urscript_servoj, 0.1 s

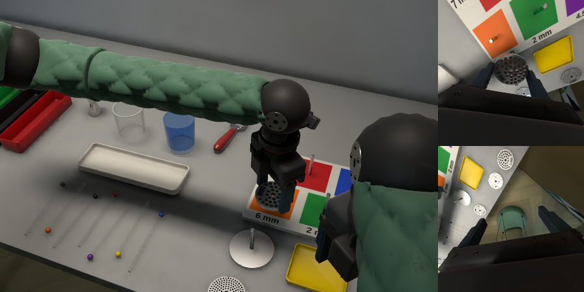R joints 34 33 -45 119 50 -114 59, 628 -129 284, 0 0 -100, 0 -100 0, 110. L joints 34 34 -54 98 47 -93 48, 715 168 110, -1 0 -100, 0 -100 0, 69. Torso joints 946. Camera 373 -296 765, 32 66 -68, 89 -45 -1
servoj([0.5854, 0.5695, -0.7853, 2.0752, 0.8792, -1.9837, 1.0218]) # right
rq_move(0) # right
servoj([0.5983, 0.5917, -0.9376, 1.7052, 0.8132, -1.6229, 0.8309]) # left
rq_move(95) # left
set_torso([0.946])

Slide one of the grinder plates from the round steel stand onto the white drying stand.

servoj([0.5848, 0.5700, -0.7850, 2.0775, 0.8795, -1.9844, 1.0230]) # right
servoj([0.6518, 0.5780, -0.9262, 1.5926, 0.8363, -1.5979, 0.7500]) # left
rq_move(117) # left
